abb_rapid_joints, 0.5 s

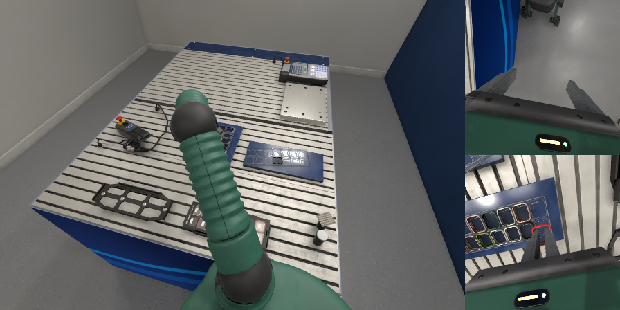R joints 47 45 -17 80 15 56 -69, 337 -641 81, 1 0 -100, -1 100 0, 12. L joints -10 50 0 21 0 109 10, 596 100 336, 0 0 -100, 0 100 0, 110. Torso joints 642. Base. Head -74 48. Camera 55 -79 777, 18 -64 -75, -96 -27 0
T_ROB_R: MoveAbsJ [47.4,45.4,-17.2,80.1,15.5,56.3,-68.7], vmax, fine, tool0;
T_ROB_R: g_MoveTo 11.9;
T_ROB_L: MoveAbsJ [-10.0,49.7,0.4,21.5,-0.3,108.8,10.1], vmax, fine, tool0;
T_ROB_L: g_MoveTo 110.0;
Set_torso [641.8];
Set_base [0.0,0.0,0.0];
Set_head [-74.4,48.3];

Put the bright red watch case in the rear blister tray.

T_ROB_R: MoveAbsJ [53.5,45.3,-21.6,79.9,18.6,57.8,-60.4], vmax, fine, tool0;
T_ROB_R: g_MoveTo 15.0;
T_ROB_L: MoveAbsJ [-10.0,49.8,0.4,21.2,-0.3,109.0,10.1], vmax, fine, tool0;
